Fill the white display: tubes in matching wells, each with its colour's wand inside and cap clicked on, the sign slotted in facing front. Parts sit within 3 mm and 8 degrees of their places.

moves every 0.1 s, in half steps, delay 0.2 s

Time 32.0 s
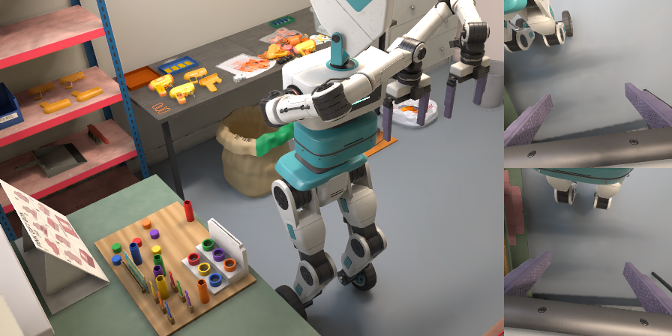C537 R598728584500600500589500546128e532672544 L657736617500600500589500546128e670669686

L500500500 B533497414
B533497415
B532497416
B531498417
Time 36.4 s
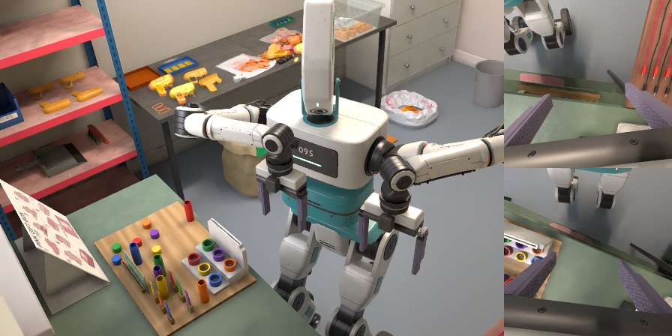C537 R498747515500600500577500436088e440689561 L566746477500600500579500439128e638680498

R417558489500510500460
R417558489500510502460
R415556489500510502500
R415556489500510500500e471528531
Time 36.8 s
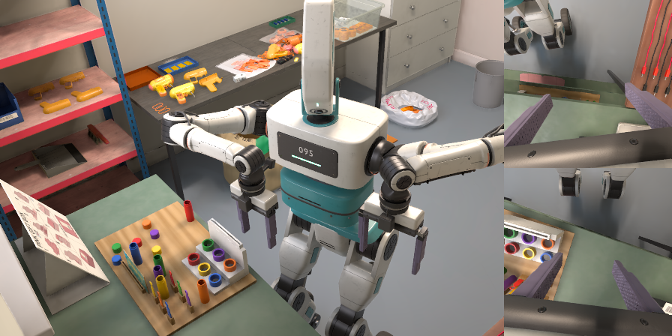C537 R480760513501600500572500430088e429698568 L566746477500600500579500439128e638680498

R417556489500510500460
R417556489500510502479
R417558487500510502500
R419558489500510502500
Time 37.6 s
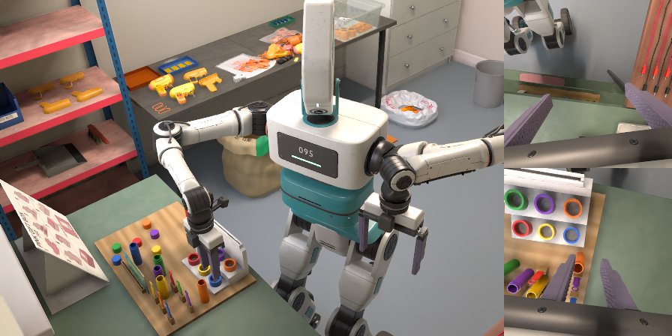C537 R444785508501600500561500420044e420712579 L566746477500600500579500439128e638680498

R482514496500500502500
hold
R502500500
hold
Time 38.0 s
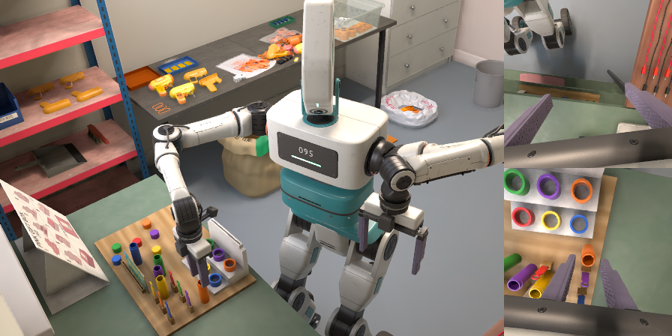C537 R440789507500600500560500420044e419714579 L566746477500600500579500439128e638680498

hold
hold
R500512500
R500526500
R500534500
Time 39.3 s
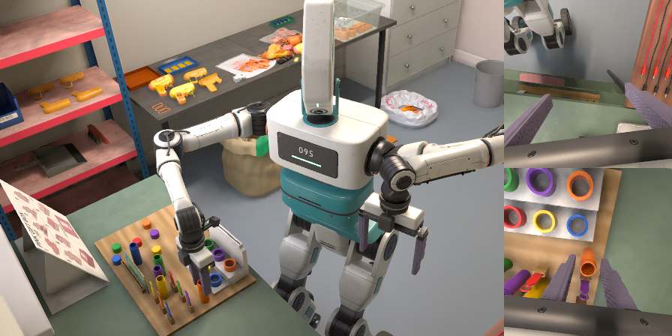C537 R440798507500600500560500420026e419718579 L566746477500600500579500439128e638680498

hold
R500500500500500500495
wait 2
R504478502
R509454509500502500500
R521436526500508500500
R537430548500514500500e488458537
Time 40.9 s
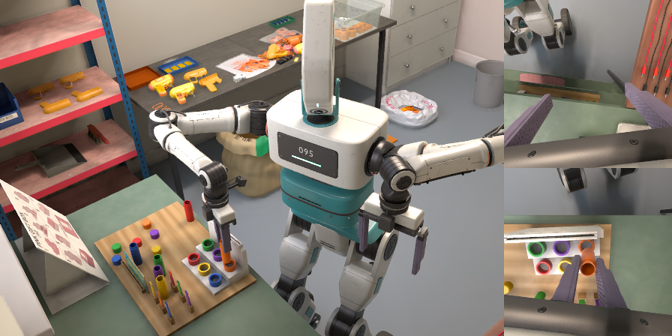C537 R458781530500600499546499411026e415709592 L566746477500600500579500439128e638680498

hold
R498500500500500500500
hold
hold
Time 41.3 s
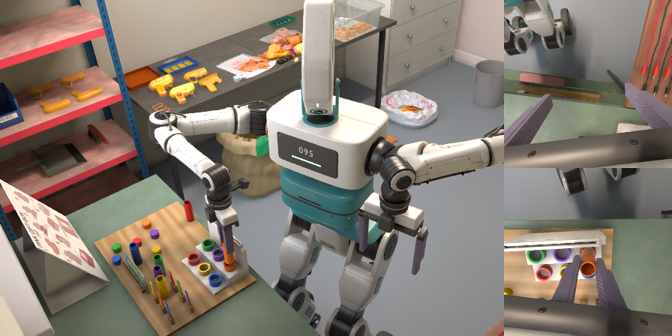C537 R459782531500600499545499411026e415709592 L566746477500600500579500439128e638680498

R500508498
R500518498
R500524500502500500500
R500526500
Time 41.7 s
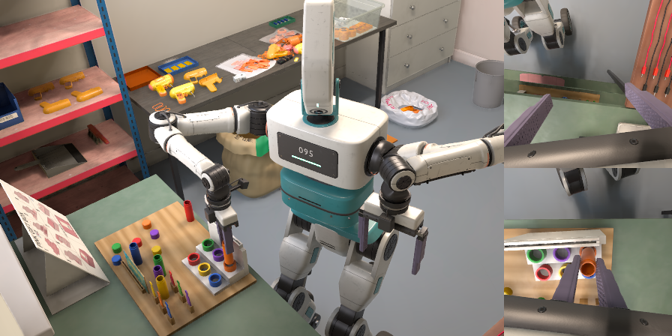C537 R459784531500600500546500411026e415710592 L566746477500600500579500439128e638680498

R500526500
R500520500498500500517
R500510500
R500504500500500500500
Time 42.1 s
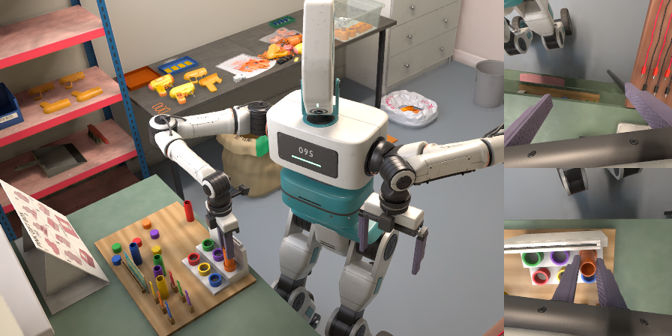C537 R459789531500600500545500411026e415712591 L566746477500600500579500439128e638680498

hold
hold
hold
hold
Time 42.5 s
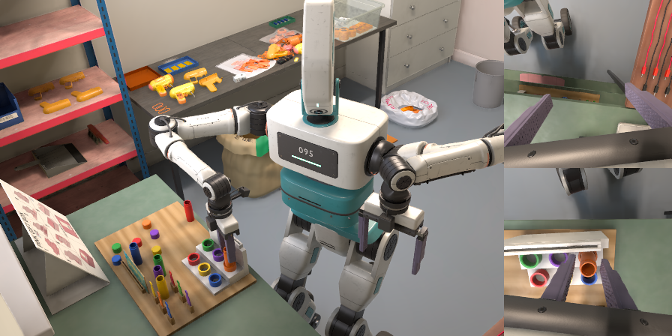C537 R459790531500600500545500411043e415713591 L566746477500600500579500439128e638680498

hold
R500474500
R498450504
R488442521500504500500
R475446542500510500500e492472553
R461460566500520500500e489480585
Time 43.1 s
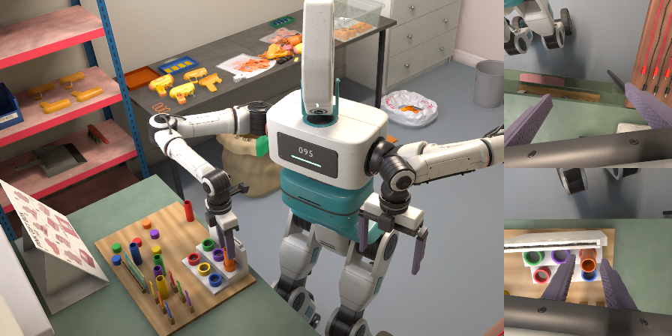C537 R458783532500600500545500411043e415709594 L566747477500600500579500439128e638680498

R450476587500530500500
R447488597502534500500
R445496597502534500500
R445502597502534500500
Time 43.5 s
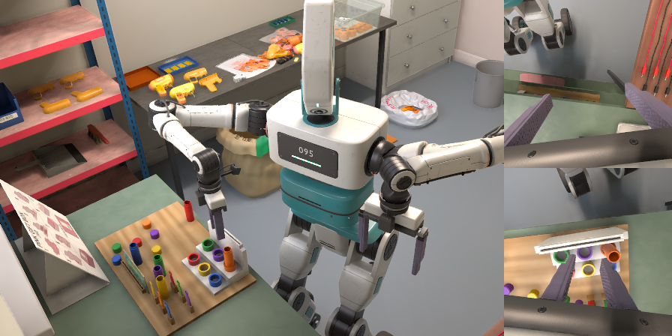C537 R449775547500600499529499404043e413708617 L566747477500600500579500439128e638680498

R445506597502534500500
R443508596502534500500
R445512597502536500500
R446516595502536500500
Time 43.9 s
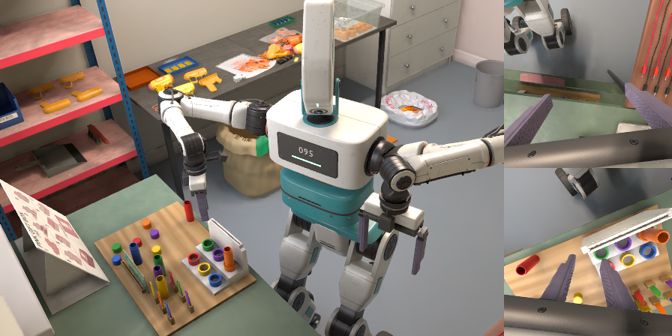C537 R437776568500600499504499400043e419715644 L566746477500600500579500439128e638680498

R446522595502534502500
R448532589502528502500e570534582
R455540578502524500500
R470542551502514500500
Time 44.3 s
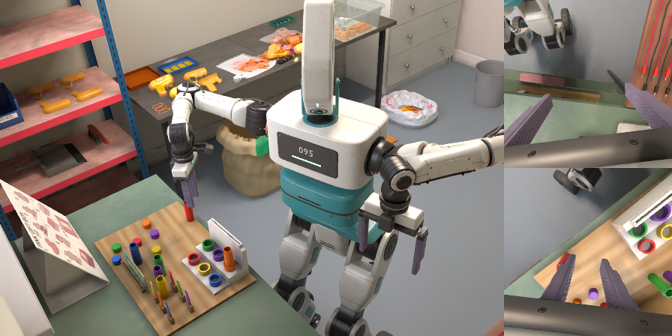C537 R426780589500600500478500403043e434723666 L566746477500600500579500439128e638680498

R485538527
R495522510
R498508502
hold
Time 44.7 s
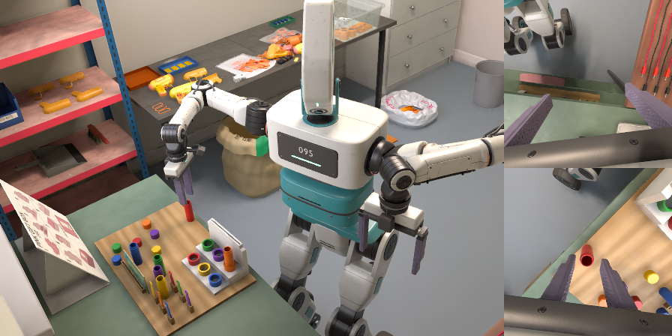C537 R420788599500600500469500405043e440725671 L566746477500600500579500439128e638680498

hold
R500512500
R500526500498500500500
R498532500
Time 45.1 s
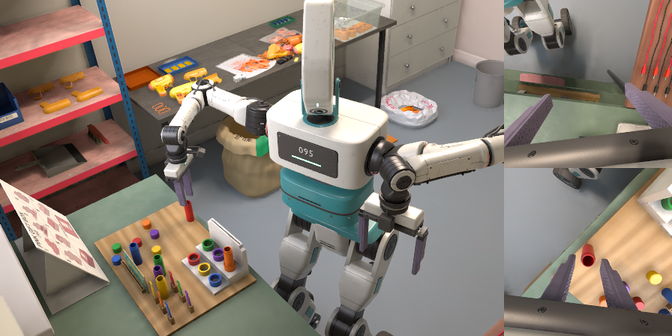C537 R420789599500600500470500405043e439724671 L566746477500600500579500439128e638680498

R498532500
R500528500
R502518500500500500479
R500510500
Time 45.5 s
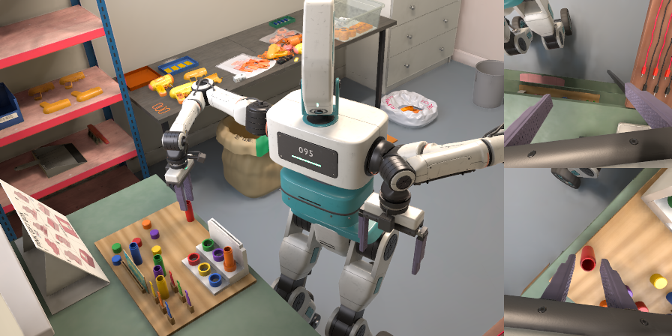C537 R420796599500600500469500405043e440724671 L566746477500600500579500439128e638680498

R500506498
hold
hold
hold
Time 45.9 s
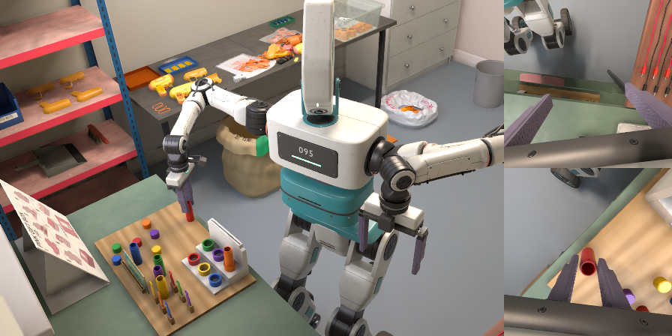C537 R420798599500600500469500405027e439724671 L566746477500600500579500439128e638680498

R500500500500500500494
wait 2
R501486490500502500500
R505470474500504500500
R510462449500514500500
R512464425500526500500
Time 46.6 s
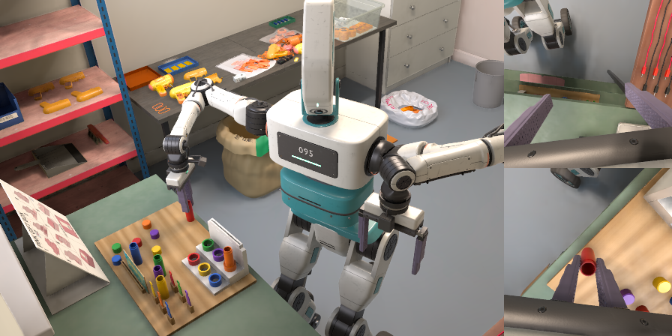C537 R420796597500600500468500405026e437723669 L566746477500600500579500439128e638680498

R513470413500532500500
R514474409500532500500
R514478407498534500500
R514480407498534500500e455470411
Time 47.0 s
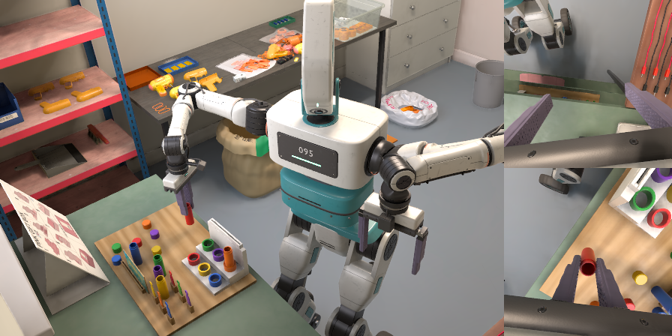C537 R423789581500600500451500413026e424719653 L566746477500600500579500439128e638680498

R516482407498534500500
R514486407500534500500
R516498411500530500500
R513506419498526500500
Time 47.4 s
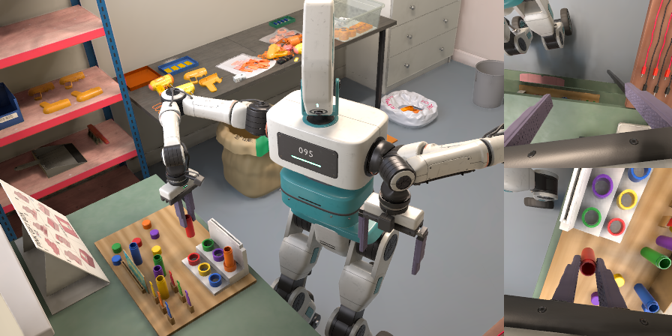C537 R426784561500600500430500428026e415713632 L566746477500600500579500439128e638680498

R508516445
R505522470498504500500
R501516488498502502500
hold
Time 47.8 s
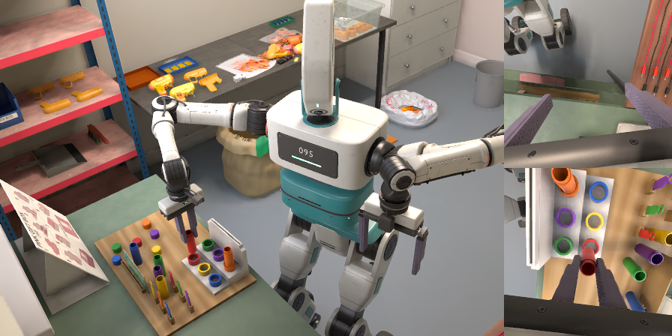C537 R428787546500600501421501439026e412712618 L566747477500600500579500439128e638680498

hold
hold
R500508502
R500518502500500498500
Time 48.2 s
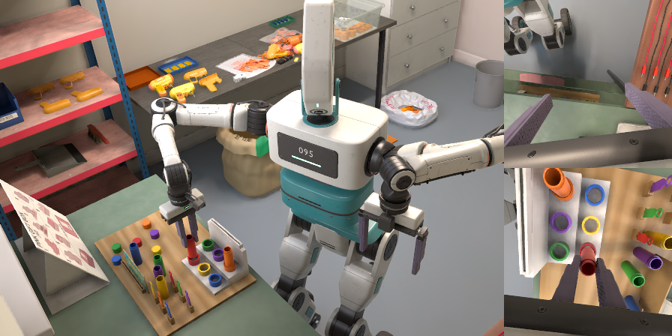C537 R429788545500600500420500440026e412712618 L566746477500600500579500439128e638680498

R500524502
R500526502
R502524502
R500520500500500500517
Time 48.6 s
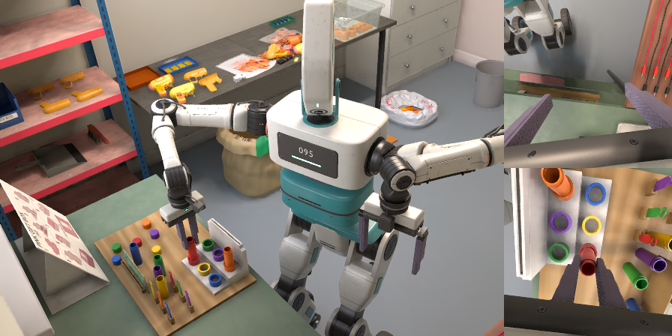C537 R428792545500600500420500440026e412714618 L566746477500600500579500439128e638680498

R500512500
hold
hold
hold
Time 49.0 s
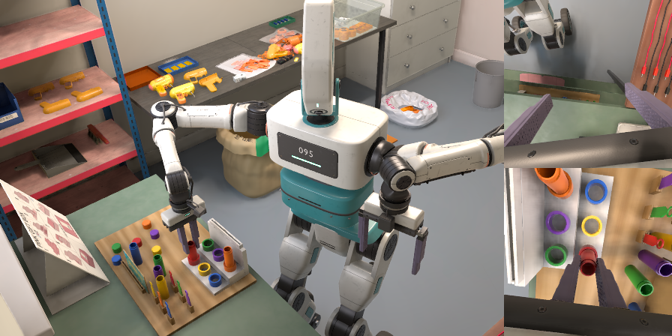C537 R428795545500600499420500440028e412715618 L566746477500600500579500439128e638680498

R500500500
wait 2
R500476500
R498452498
R483444486500506500500
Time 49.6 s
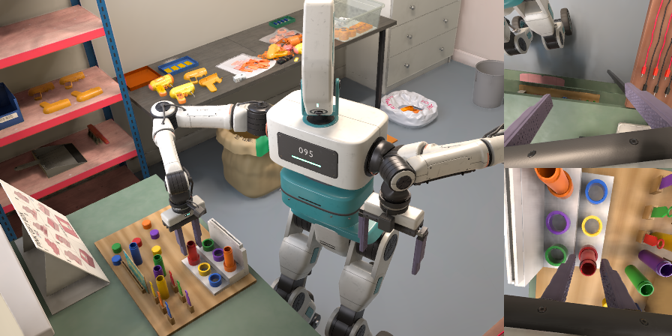C537 R429795545500600500420500440043e412714618 L566746477500600500579500439128e638680498

R467452470500514500500
R445472450500524500500e500480460
R426494436502534500500
R421510429502536500500 L500500500
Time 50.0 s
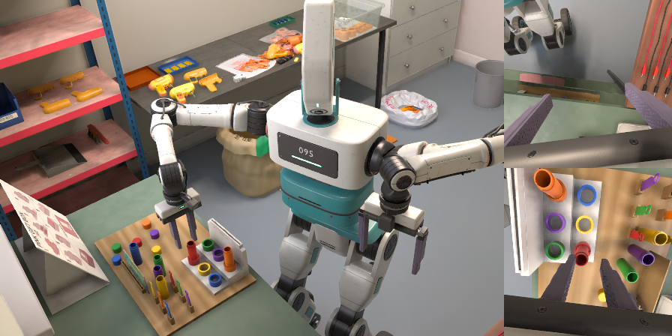C537 R424784541500600499416500446043e412710614 L566746477500600500579500439128e638680498

R429518434500532500500
R445522452498522502500
R465524470
R483516486
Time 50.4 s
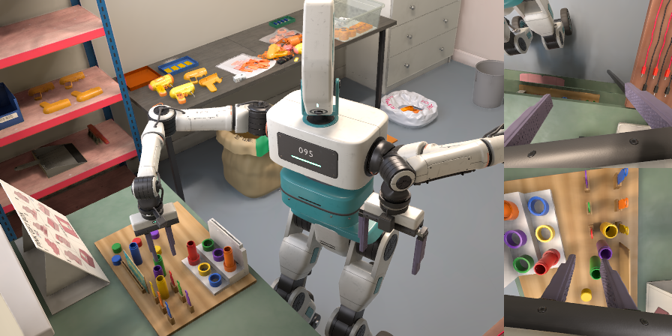C537 R408786527501600501405501468043e413712600 L566746477500600500579500439128e638680498

R494506495500502502500
hold
hold
R500512500
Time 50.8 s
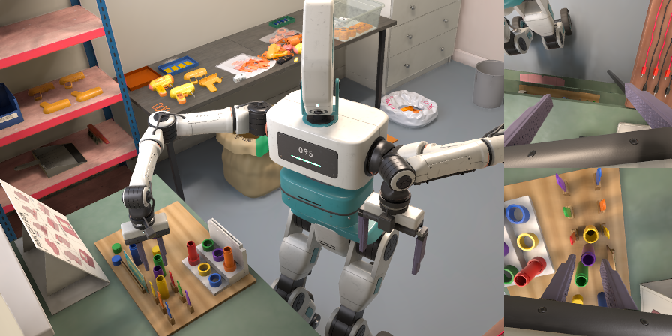C537 R404789524500600500404500471043e413713598 L566746477500600500579500439128e638680498

R500526498
R500534500
R500534500
R500528500498500502500
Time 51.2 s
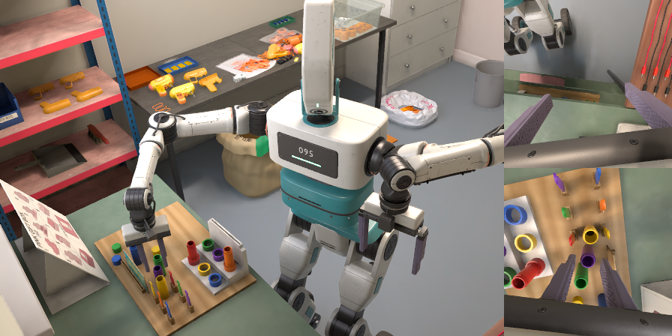C537 R405792524500600500404500471043e413715597 L566746477500600500579500439128e638680498

R500520500498500500479
R500510500
R500506500500500500500
hold
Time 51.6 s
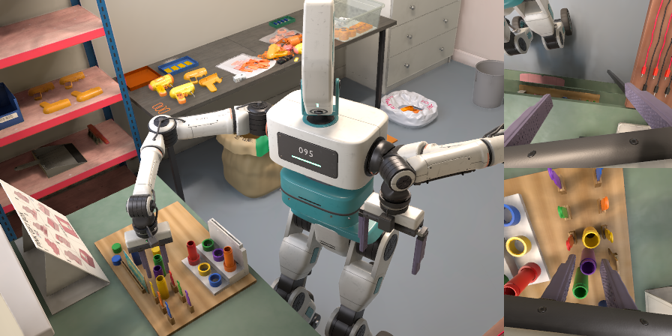C537 R404798524500600499404500471043e413717597 L566746477500600500579500439128e638680498

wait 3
R500500500500500500494
hold
hold
R502474500500502500500
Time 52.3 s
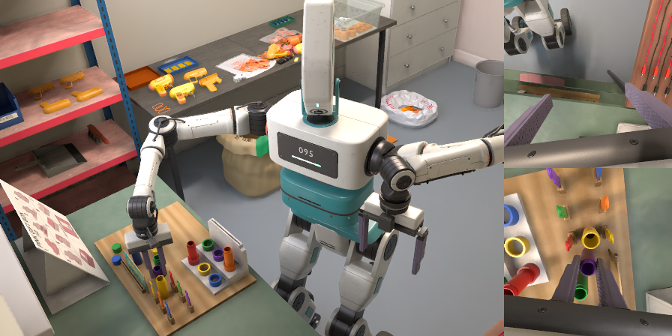C537 R404798524500600499404500471027e413717597 L566746477500600500579500439128e638680498

R502446500500506500500
R508422503500518500500
R517412508500530500500e503456512
R529414513502536500500
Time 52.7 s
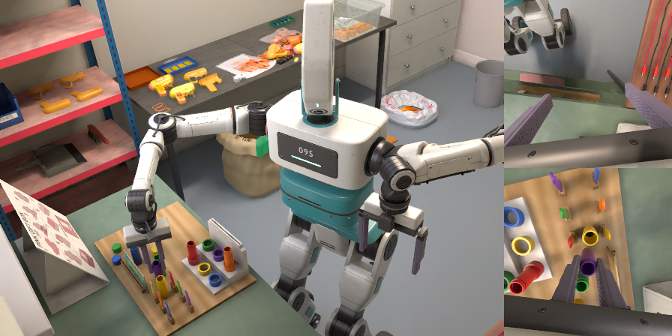C537 R405788524500600499403499477027e413713599 L566746477500600500579500439128e638680498

R542424519502538498500
R560444525500540498500
R573466532500540498500
R581490535500538498500
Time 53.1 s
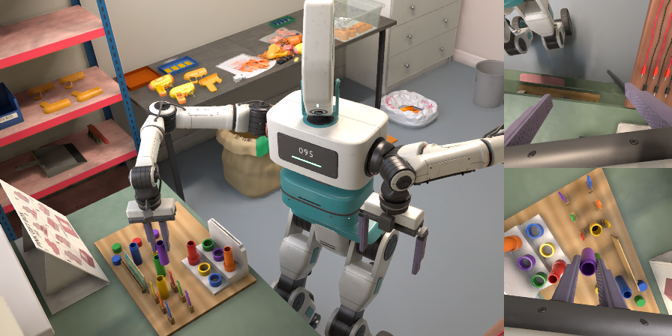C537 R414772528499600499400499506027e414705603 L566746477500600500579500439128e638680498

R583510535502538498500
R583522535502538498500
R581528535500538498500
R579532533500536498500
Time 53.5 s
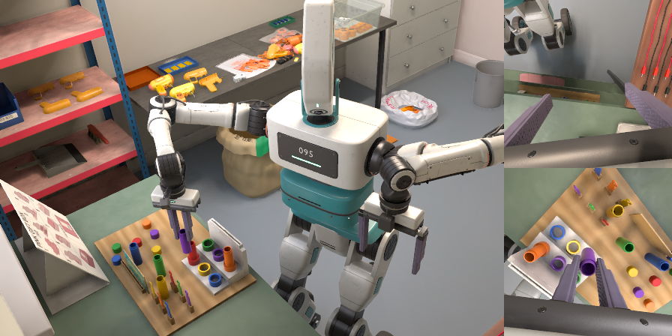C537 R432772535499600500406499534027e414704608 L566746477500600500579500439128e638680498

R575536530500532498500e500500496
R558538522500520500500
R535532514500508500500
R515520508
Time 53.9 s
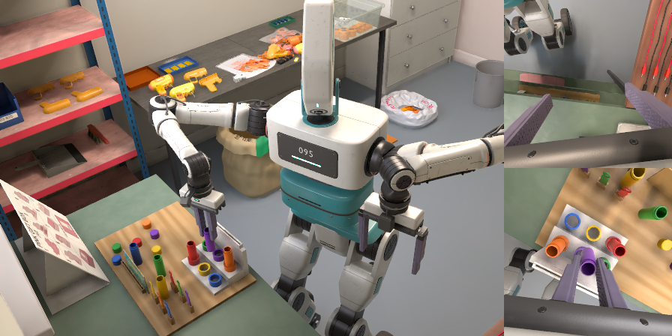C537 R448780542499600499416499554027e413705608 L566746477500600500579500439128e638680498

R504506502500502498500
hold
hold
R500508500
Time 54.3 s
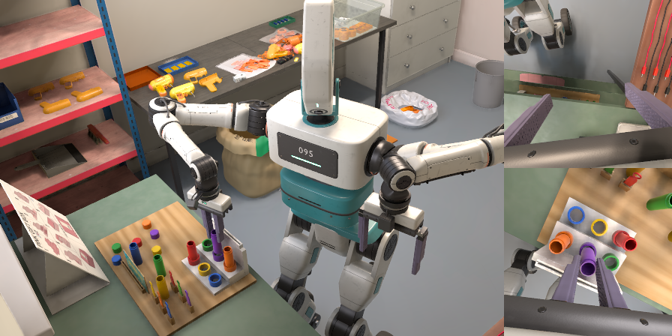C537 R450783543500600500417500555027e413706608 L566746477500600500579500439128e638680498

R500518500
R500524500
R500526500
R500524500
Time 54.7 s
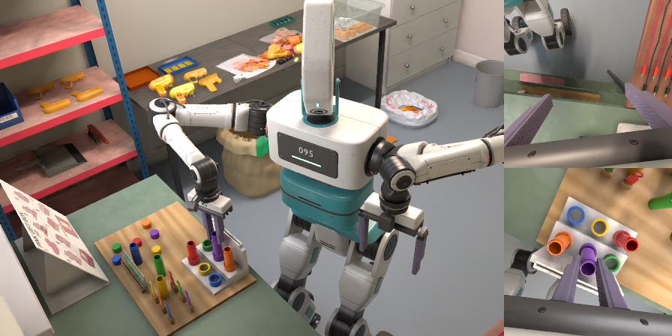C537 R450786543500600500417500555027e413707607 L566746477500600500579500439128e638680498

R500518500500500500517
R500510500
R500504500
hold
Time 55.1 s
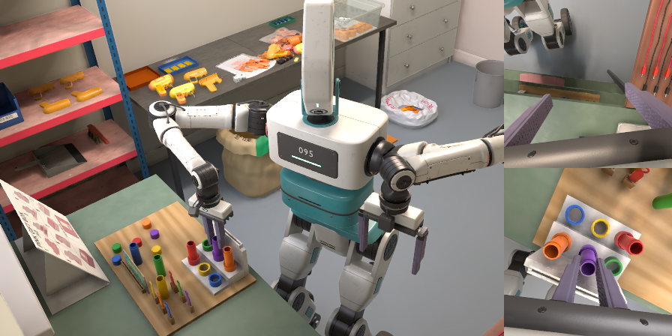C537 R450790543500600500417500555037e413709607 L566746477500600500579500439128e638680498

hold
hold
R500478500
R498456498
R485450488
